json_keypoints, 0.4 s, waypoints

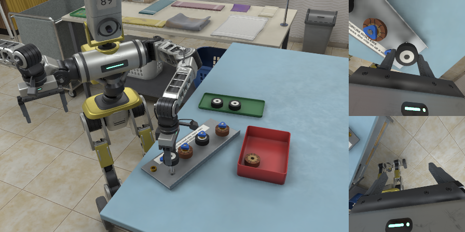R 345 -312 281, 0 0 -100, 0 -100 0, 110. L 553 33 98, 0 0 -100, 77 -64 0, 57. Base. Camera 1339 -310 891, -73 34 -59, 45 89 -5
{"right": {"points": [345.0, -312.3, 401.3, 345.0, -247.2, 281.4, 345.0, -377.2, 281.3]}, "left": {"points": [553.2, 32.9, 218.1, 582.8, 8.1, 98.1, 523.9, 57.6, 98.0]}, "base": [0.0, 0.0, 0.000]}

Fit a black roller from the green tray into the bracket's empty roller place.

{"right": {"points": [344.9, -312.3, 401.6, 344.9, -247.3, 281.6, 344.9, -377.3, 281.5]}, "left": {"points": [553.2, 32.9, 181.6, 579.1, 11.4, 61.7, 527.8, 54.5, 61.6]}, "base": [-0.1, -0.1, 0.000]}
